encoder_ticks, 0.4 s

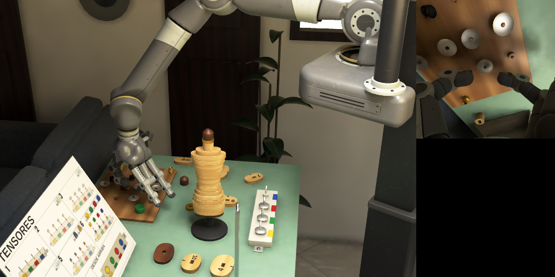R joints -16 80 24 70 -52 44 -140, 606 315 53, 0 0 -100, -100 -5 0, 37, tips 0 -31 158, 30 123 159, 0 29 160, -30 125 157. Torso joints 969. Base. Camera -520 1336 981, 56 -69 -45, -78 -63 -1
1871,2963,2316,2845,1458,2546,453,37,0,-31,158,30,123,159,0,29,160,-30,125,157,969,0,0,2048

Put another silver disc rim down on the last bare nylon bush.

1870,3000,2318,2812,1458,2543,438,37,0,-31,158,30,126,156,0,29,160,-30,124,158,969,0,0,2048
